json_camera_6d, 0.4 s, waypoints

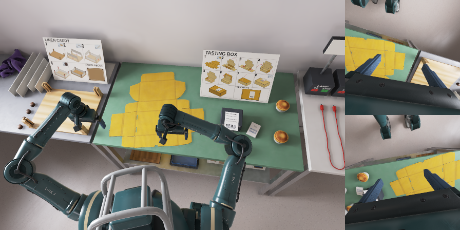R 3 98 1037, 9 50 86, -99 -5 13, 110. L -386 49 1072, 9 50 86, -99 -5 13, 110. Base. Camera 1220, -9 -50 -86
{"right": {"position": [0.003, 0.098, 1.037], "rotation": [-0.108, 0.867, -0.487, -0.990, -0.048, 0.134], "gripper": 0.110}, "left": {"position": [-0.386, 0.049, 1.072], "rotation": [-0.107, 0.867, -0.487, -0.990, -0.047, 0.134], "gripper": 0.110}, "base": [0.000, 0.000, 0.000]}

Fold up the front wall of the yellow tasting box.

{"right": {"position": [0.003, 0.098, 1.037], "rotation": [-0.108, 0.867, -0.487, -0.990, -0.048, 0.134], "gripper": 0.110}, "left": {"position": [-0.386, 0.049, 1.072], "rotation": [-0.107, 0.867, -0.487, -0.990, -0.047, 0.134], "gripper": 0.110}, "base": [0.022, 0.066, -0.022]}
